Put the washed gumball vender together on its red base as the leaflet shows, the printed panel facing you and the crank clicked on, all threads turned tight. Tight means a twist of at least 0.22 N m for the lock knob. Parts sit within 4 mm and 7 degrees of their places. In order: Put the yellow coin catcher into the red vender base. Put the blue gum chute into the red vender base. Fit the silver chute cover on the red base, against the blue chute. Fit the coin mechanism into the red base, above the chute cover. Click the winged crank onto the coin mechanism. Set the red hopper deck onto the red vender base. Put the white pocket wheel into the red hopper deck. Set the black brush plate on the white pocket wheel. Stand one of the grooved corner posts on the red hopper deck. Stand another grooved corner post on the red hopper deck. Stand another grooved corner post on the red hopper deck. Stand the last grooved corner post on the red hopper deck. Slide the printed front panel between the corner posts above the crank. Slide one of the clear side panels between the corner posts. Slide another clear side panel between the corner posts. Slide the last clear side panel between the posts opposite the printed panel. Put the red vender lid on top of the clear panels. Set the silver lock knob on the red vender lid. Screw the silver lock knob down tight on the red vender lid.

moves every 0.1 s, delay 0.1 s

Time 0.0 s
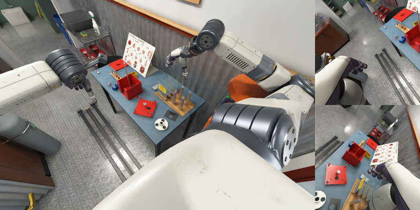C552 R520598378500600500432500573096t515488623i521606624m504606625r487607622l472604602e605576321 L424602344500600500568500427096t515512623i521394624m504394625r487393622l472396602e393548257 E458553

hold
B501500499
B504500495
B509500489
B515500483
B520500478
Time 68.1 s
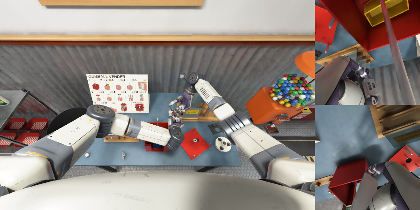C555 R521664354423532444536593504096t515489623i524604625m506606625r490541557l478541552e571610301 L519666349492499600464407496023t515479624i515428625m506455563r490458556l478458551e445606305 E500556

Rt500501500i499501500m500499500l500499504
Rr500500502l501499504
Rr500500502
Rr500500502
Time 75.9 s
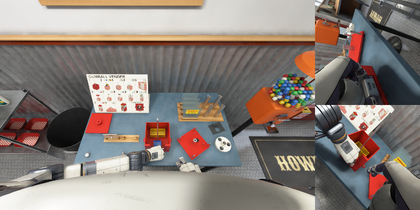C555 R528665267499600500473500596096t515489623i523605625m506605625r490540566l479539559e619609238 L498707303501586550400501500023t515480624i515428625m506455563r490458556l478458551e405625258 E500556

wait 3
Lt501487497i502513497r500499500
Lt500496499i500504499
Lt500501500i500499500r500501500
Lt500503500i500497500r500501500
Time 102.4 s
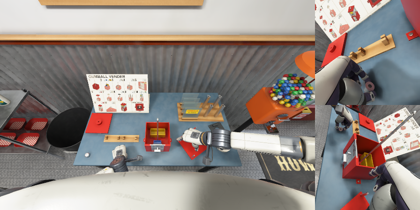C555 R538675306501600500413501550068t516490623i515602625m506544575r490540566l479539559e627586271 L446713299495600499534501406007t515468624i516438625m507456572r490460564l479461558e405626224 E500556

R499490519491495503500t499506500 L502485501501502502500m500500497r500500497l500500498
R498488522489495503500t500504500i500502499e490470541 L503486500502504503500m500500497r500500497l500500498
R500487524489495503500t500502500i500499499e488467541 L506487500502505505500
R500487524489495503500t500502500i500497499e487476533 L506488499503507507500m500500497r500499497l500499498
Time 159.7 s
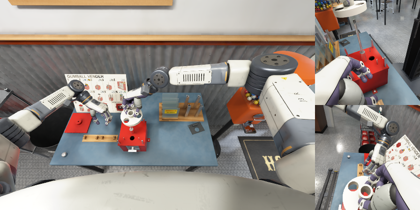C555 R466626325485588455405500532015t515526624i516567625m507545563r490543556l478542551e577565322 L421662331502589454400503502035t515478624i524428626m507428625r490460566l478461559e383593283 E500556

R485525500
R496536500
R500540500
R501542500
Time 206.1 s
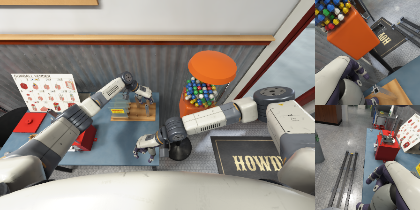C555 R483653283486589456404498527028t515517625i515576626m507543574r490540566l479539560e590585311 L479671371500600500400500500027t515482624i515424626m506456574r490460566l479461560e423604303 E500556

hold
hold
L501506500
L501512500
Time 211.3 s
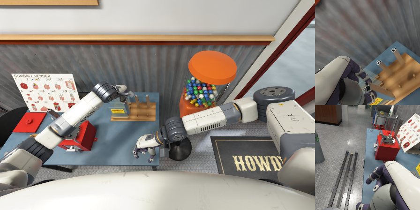C555 R483653283486589456404498527028t515517625i515576626m507543574r490540566l479539560e590585311 L450651362500600500494500400008t516470624i517440626m506455562r489457556l478458551e394611275 E500556

L486492496500479500500
L485492495500478500500
L486492495500478501500
L486492496500479501500
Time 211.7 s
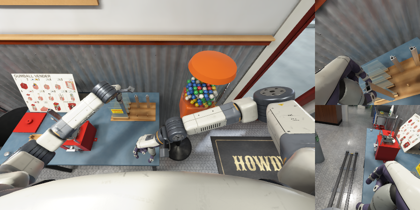C555 R483653283486589456404498527028t515517625i515576626m507543574r490540566l479539560e591585311 L445648360501600501519501402008t516470624i517440626m506455562r489457556l478458551e395613273 E500556

L485492496499479500500
L484493496500478500500
L485493495500478500500
L486493495500478501500e507503505
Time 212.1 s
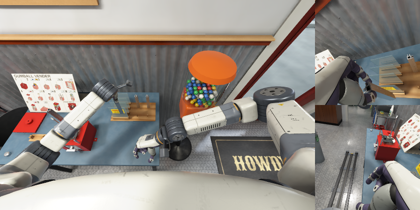C555 R483653283486589456404498527028t515517625i515576626m507543574r490540566l479539560e590585311 L439645358501600501546500411008t516470624i517440626m506455562r489457556l478458551e398615273 E500556

L485492495499479501500
L483492495499479501500
L476491493499479500500
L467487490500478500500
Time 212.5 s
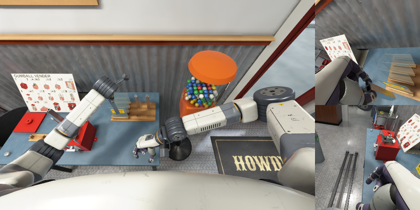C555 R483653283486589456404498527028t515517625i515576626m507543574r490540566l479539560e590585311 L432642356500600500572500431008t516470624i517440626m506455562r489457556l478458551e400616275 E500556

L458485487500478500500
L453484486500479500500
L451485485499479501500t503485496e478488493
L451485486500479501500e455462499
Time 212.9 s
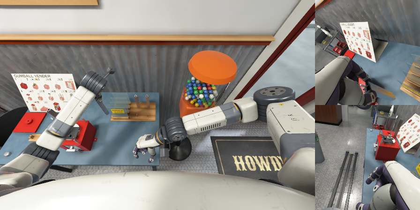C555 R483653283486589456404498527028t515517625i515576626m507543574r490540566l479539560e591585311 L416636351500600501589500454008t516470624i517440626m506455562r489457556l478458551e398615273 E500556

L450486486500478501500e442443501
L448486485499478500500e446440498
L450488484499479499500e460451493
L455488485499480499500e471461491
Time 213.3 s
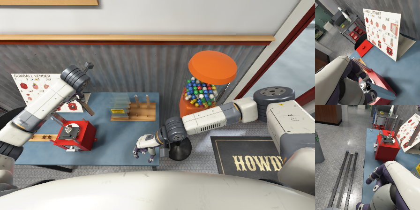C555 R483653283486589456404498527028t515517625i515576626m507543574r490540566l479539560e591585311 L399631346499600501598501478008t517470624i517440626m506455562r489457556l478458551e380598271 E500556

L466494489500485500500e481472492
L478500493500490500500e490485494
L489508497e496496496
L496510499e500501498
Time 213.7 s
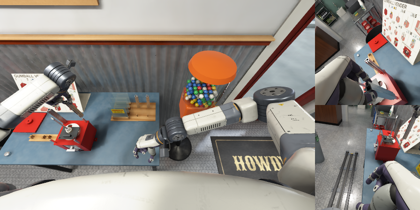C555 R483653283486589456404498527028t515517625i515576626m507543574r490540566l479539560e591585311 L385629341500600500600500500008t517470624i517440626m506455562r489457556l478458551e371587268 E500556

L499508500
hold
hold
hold
hold
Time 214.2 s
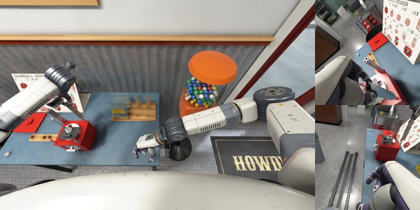C555 R483653283486589456404498527028t515517625i515576626m507543574r490540566l479539560e590585311 L384632341500600500600500500008t517470624i517440626m506455562r489457556l478458551e371587267 E500556

hold
L500502500498500501500
L500504499497501502500
hold
Lt500485496i501517494
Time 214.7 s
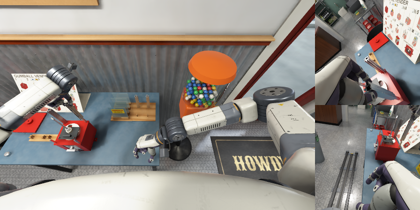C555 R483653283486589456404498527028t515517625i515576626m507543574r490540566l479539560e590585311 L384633340498600498600502500008t517470624i517440626m506455562r489457556l478458551e372588268 E500556

hold
hold
hold
hold
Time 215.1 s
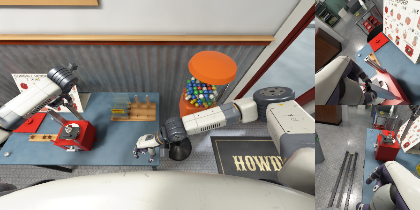C555 R483653283486589456404498527028t515517625i515576626m507543574r490540566l479539560e590585311 L384633340498600498600502499008t517471624i516441626m506455562r489457556l478458551e372588268 E500556

hold
hold
L499499500501501499500
hold
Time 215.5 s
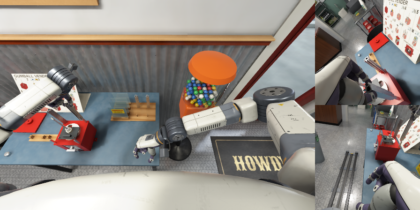C555 R483653283486589456404498527028t515517625i515576626m507543574r490540566l479539560e590585311 L384633340498600498600502499008t517471624i516441626m506455562r489457556l478458551e372588268 E500556

L499499500501501499500
hold
hold
hold
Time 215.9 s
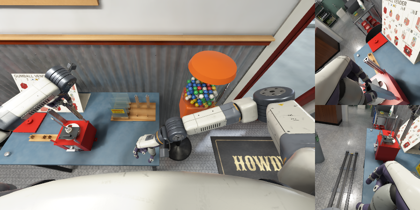C555 R483653283486589456404498527028t515517625i515576626m507543574r490540566l479539560e591585311 L384633341499600499600501498008t517471624i516441626m506455562r489457556l478458551e371587267 E500556

L500501500
L500502500
L500504500t500484495i503516494
L501505500
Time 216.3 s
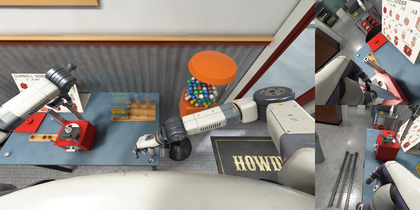C555 R483653283486589456404498527028t515517625i515576626m507543574r490540566l479539560e590585311 L384633341499600499600501498008t517471624i516441626m506455562r489457556l478458551e371587267 E500556

L501505500
L501505500
L500506500
L500506500
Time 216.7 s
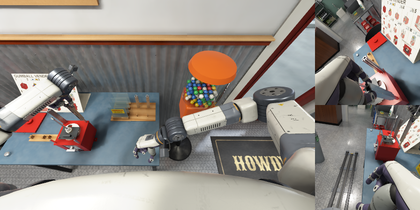C555 R483653283486589456404498527028t515517625i515576626m507543574r490540566l479539560e590585311 L384635341499600499600501498008t516471624i516441626m506455562r489457556l478458551e371588267 E500556

L500505500
L500504500
hold
hold
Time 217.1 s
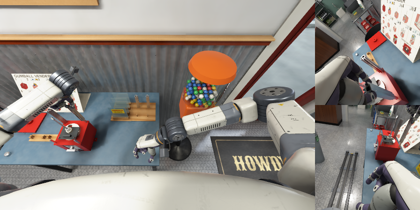C555 R483653283486589456404498527028t515517625i515576626m507543574r490540566l479539560e590585311 L384637341499600499600501498008t516471624i516441626m506455562r489457556l478458551e372589267 E500556

hold
L500507500
L500515500
L500522500
L500522500
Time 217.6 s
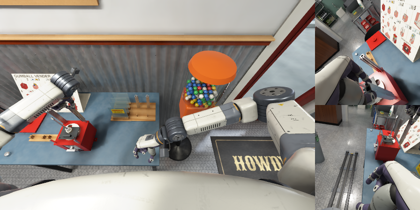C555 R483653283486589456404498527028t515517625i515576626m507543574r490540566l479539560e590585311 L384640341499600499600501498008t516471624i516441626m506455562r489457556l478458551e372590267 E500556

L500518500
L500513500
L500506500
hold
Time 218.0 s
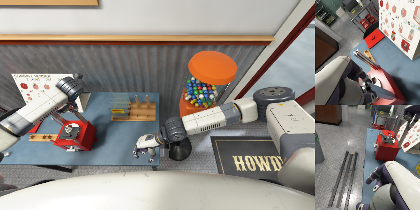C555 R483653283486589456404498527028t515517625i515576626m507543574r490540566l479539560e590585311 L384647341499600499600501498008t516471624i516441626m506455562r489457556l478458551e374592266 E500556

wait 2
Lt501488497i502512496
Lt500496499i500504499
Lt500501500i500499500
Lt500503500i500497500
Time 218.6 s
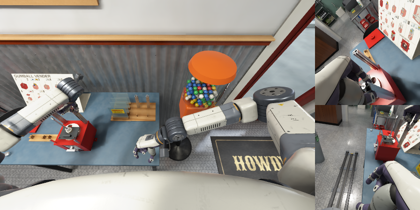C555 R483653283486589456404498527028t515517625i515576626m507543574r490540566l479539560e590585311 L384648341499600499600501498009t515471624i516440626m506455562r489457556l478458551e374593266 E500556

Lt500505500i500496500
Lt500509500i499489499m500502504r500502504l501502504
Lt500505500i499491499m500501504r500501503l500501503
Lt500501500i499495500m500501507r500502506l501502506
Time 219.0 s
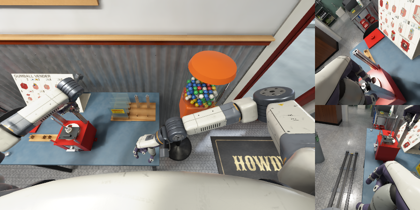C555 R483653283486589456404498527028t515517625i515576626m507543574r490540566l479539560e590585311 L384648341499600499600501498017t515477624i516434626m506455563r490458556l478459551e374593266 E500556

Lm500500506
Lm500500506l500500503
Lm500500502r500500502l500500502
Lm500500502r500500502
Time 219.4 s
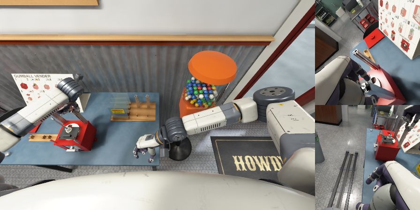C555 R483653283486589456404498527028t515517625i515576626m507543574r490540566l479539560e590585311 L384648341499600499600501498020t515478624i515429626m507456571r490460562l478461557e374593266 E500556

Lm500500502
Lr500500502l501500501
L500496500l501500501
L500490500r500500502
L501482501
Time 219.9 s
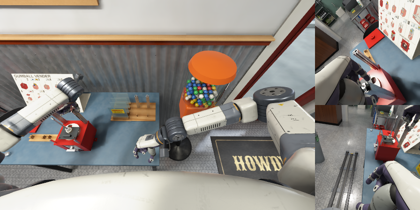C555 R483653283486589456404498527028t515517625i515576626m507543574r490540566l479539560e590585311 L384647341499600499600501498020t515478624i515429626m507456574r490460565l479461559e374593266 E500556

L502475502
L507476505500503500500t499505500i500495500
L515485510500509500500
L525496516500515500500t500504500e506501513
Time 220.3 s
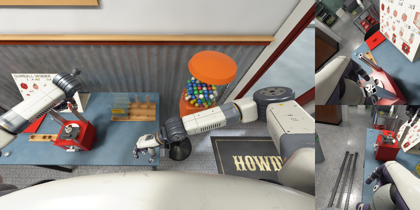C555 R483653283486589456404498527028t515517625i515576626m507543574r490540566l479539560e590585311 L385639342499600499600501497021t515478624i515428626m507456574r490460566l479461559e373590267 E500556

L532505521500519500500e509504516
L535508524500520500500
L537510525500521499500
L537510525500520499500
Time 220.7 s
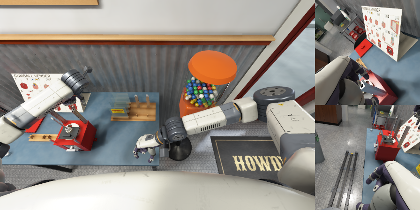C555 R483653283486589456404498527028t515517625i515576626m507543574r490540566l479539560e591585311 L396639349499600499597501475027t515482624i515424626m507456574r490460566l479461559e376591273 E500556

L537511524500520499500
L537511524501521500500
L536512524501521500500
L536513524501521500500
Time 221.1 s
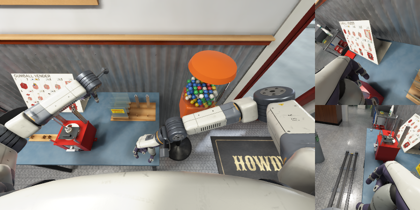C555 R483653283486589456404498527028t515517625i515576626m507543574r490540566l479539560e591585311 L410643359499600499587500450027t515482624i515424626m507456574r490460566l479461559e382595279 E500556

L535515524500521499500
L535516523500521500500e515503514
L534517523500521500500
L534517522501520500500
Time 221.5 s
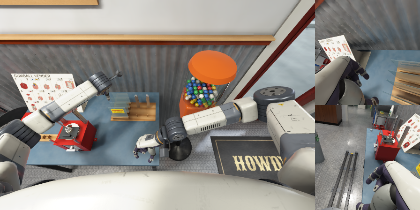C555 R483653283486589456404498527028t515517625i515576626m507543574r490540566l479539560e590585311 L423649368499600499569500428027t515482624i515424626m507456574r490460566l479461559e388598285 E500556

L534519522501520499500
L534521522500521499500
L532521522500521499500
L532522522500521499500
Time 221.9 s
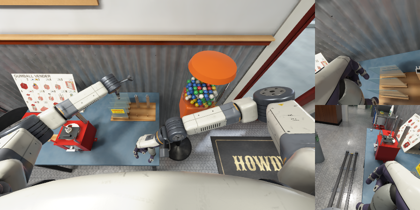C555 R483653283486589456404498527028t515517625i515576626m507543574r490540566l479539560e590585311 L436656377499600499547500412027t515482624i515424626m507456574r490460566l479461559e395600290 E500556

L533522522501520499500
L533522522501520500500
L533521522501520500500e525500517
L529519519500518499500
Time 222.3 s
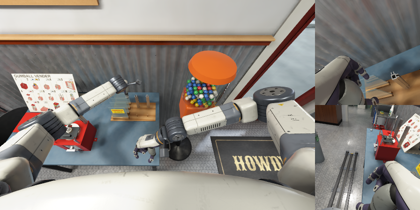C555 R483653283486589456404498527028t515517625i515576626m507543574r490540566l479539560e591585311 L449664385499600499521500402027t515482624i515424626m507456574r490460566l479461559e404602296 E500556

L522515515500514499500
L514510509500509499500
hold
hold
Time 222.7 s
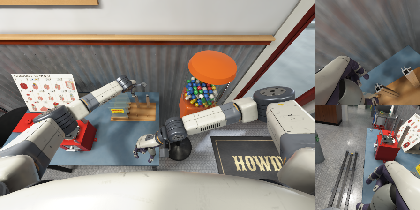C555 R483653283486589456404498527028t515517625i515576626m507543574r490540566l479539560e590585311 L458670391500600499501499400027t515482624i515424626m507456574r490460566l479461559e412601301 E500556

hold
L500500500
L500501501
L500506501
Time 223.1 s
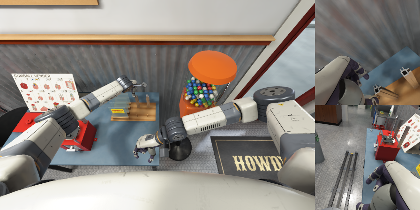C555 R483653283486589456404498527028t515517625i515576626m507543574r490540566l479539560e591585311 L458671392500600500500500400027t515482624i515424626m507456574r490460566l479461559e413601301 E500556

L500512500501500500500
L500518500
L500520500
L500518500
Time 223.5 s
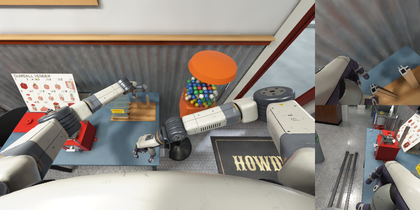C555 R483653283486589456404498527028t515517625i515576626m507543574r490540566l479539560e590585311 L458675392500600500500500400027t515482624i515424626m507456574r490460566l479461559e414603301 E500556

L500515500
L500508500
hold
hold
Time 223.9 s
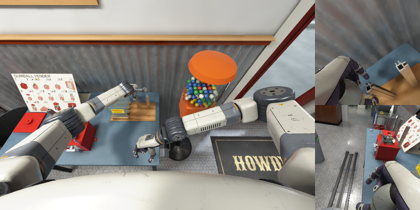C555 R483653283486589456404498527028t515517625i515576626m507543574r490540566l479539560e590585311 L458680392500600500500500400027t515482624i515424626m507456574r490460566l479461559e417605300 E500556

Lt500494500i500506500
hold
Lt500494500i500507500
Lt500496500i500507500
Lt500496500i500507500
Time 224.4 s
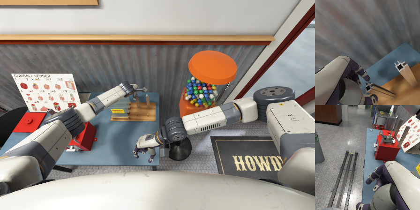C555 R483653283486589456404498527028t515517625i515576626m507543574r490540566l479539560e590585311 L458680392500600500500500400019t515477624i515430626m507456574r490460566l479461559e417605300 E500556

Lt500496500i501507500
Lt500496500i501507500
Lt500496500i501507500
Lt499500500i500504499
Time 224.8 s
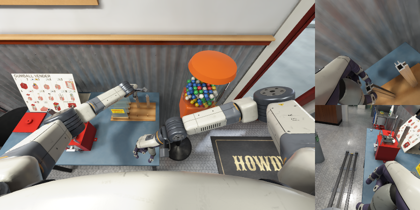C555 R483653283486589456404498527028t515517625i515576626m507543574r490540566l479539560e590585311 L458680392500600500500500400011t515473624i516437626m507456574r490460566l479461559e417605300 E500556

Lt500494498i501508497m500500499r500500499
Lt501487496i502512495m500500497r500500497l500500497
Lt502482494i503515494
L500499500i502514495m500500497r500500497l501500497
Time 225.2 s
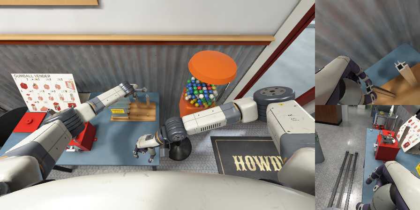C555 R483653283486589456404498527028t515517625i515576626m507543574r490540566l479539560e590585311 L458680392500600500500500400009t515473624i516441625m507456574r490460566l479461559e417605300 E500556

L500494500t501484496i502515495m500500497r500500497l501499498
L500487500m500500497l501499498
L500478500m500500497r500500497l500500498
L499472499m500500497l500500498
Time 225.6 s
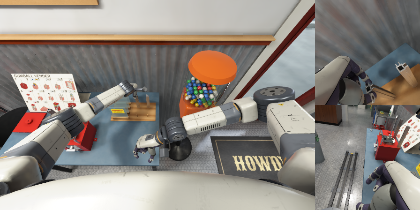C555 R483653283486589456404498527028t515517625i515576626m507543574r490540566l479539560e590585311 L458678392500600501500501400008t515471624i516441626m507456569r490460561l479460555e416604300 E500556

L498468496498500500500t502484495m500500497r500499497l500500498e483487502
L496466490496500500500e479485502
L493461481493500500500m500500497r500499498l500499498
L489456472490500500500
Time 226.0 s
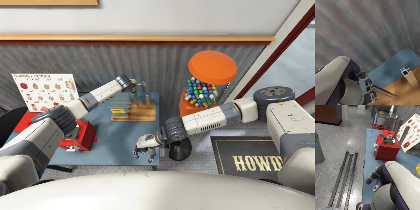C555 R483653283486589456404498527028t515517625i515576626m507543574r490540566l479539560e591585311 L458667390500600499500499400008t515471624i516441626m507456566r490459558l479460553e410600301 E500556

L487452467488500500500
L487452466487501500500i502516494m500499499r500499499l500499499
L486453465486501500500
L483455465486500500500
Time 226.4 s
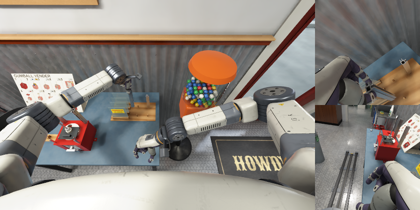C555 R483653283486589456404498527028t515517625i515576626m507543574r490540566l479539560e591585311 L454649378500599486500486401008t515471624i516441626m507456563r490459557l478459551e399593298 E500556

L478459463486500500500r500499499e473477491
L472464461488500500500
L465472459491500500500
L460479458
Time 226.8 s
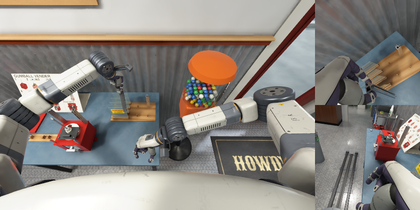C555 R483653283486589456404498527028t515517625i515576626m507543574r490540566l479539560e590585311 L446633364500595470500470405008t515471624i516441626m507455563r490457556l478458551e388585294 E500556

L455487459498500500500
L453494461
L451498462
L451499462
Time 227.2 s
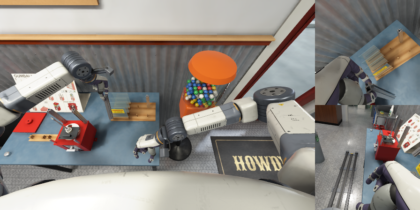C555 R483653283486589456404498527028t515517625i515576626m507543574r490540566l479539560e591585311 L430627348500594467500467406008t515471624i516441626m507455563r490457556l478458551e374579280 E500556

L452500463
L451500463
L451500463
L451500463
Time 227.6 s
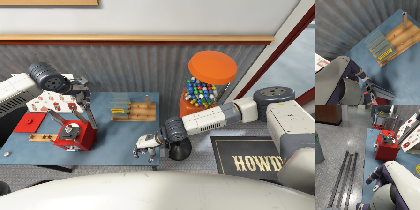C555 R483653283486589456404498527028t515517625i515576626m507543574r490540566l479539560e591585311 L411627333500594466500466406008t515471624i516441626m507455563r490457556l478458551e362568259 E500556

L450500464
L448500467
L446499471504500500500
L444499474508500500500e505455458
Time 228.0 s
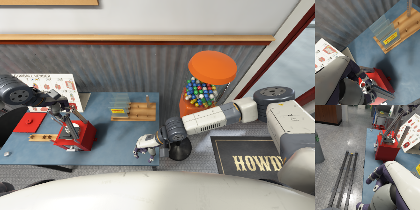C555 R483653283486589456404498527028t515517625i515576626m507543574r490540566l479539560e591585311 L392627319500594466500466406008t515471624i516441626m507455563r490457556l478458551e358550241 E500556

L442499478513500500500e508459459
L441499483516500499500e510466467
L441500488518500500500e509475474
L445501492517499500500e506491478
